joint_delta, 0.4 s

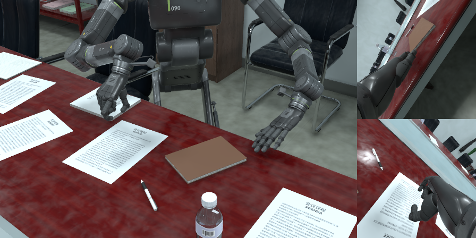R joints 43 37 -38 104 16 -102 71, 529 -284 123, 4 -1 -100, 77 -64 3, 27, tips 16 18 106, 16 75 107, 6 44 74, -10 40 66, -21 39 60. L joints 45 34 -43 61 89 -48 -73, 606 230 -4, 30 -6 -95, -41 90 -19, 29, tips 56 -104 74, 27 -143 97, 4 -154 102, -18 -145 98, -40 -121 88. Torso joints 288. Camera 1675 -189 796, -85 7 -52, 11 99 -4

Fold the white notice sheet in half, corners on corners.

R513505499480520490505501t500500500i500500500m500500501r500500500l499500500 L498540507552502480532499i500500499m500500500r500500500l500498497
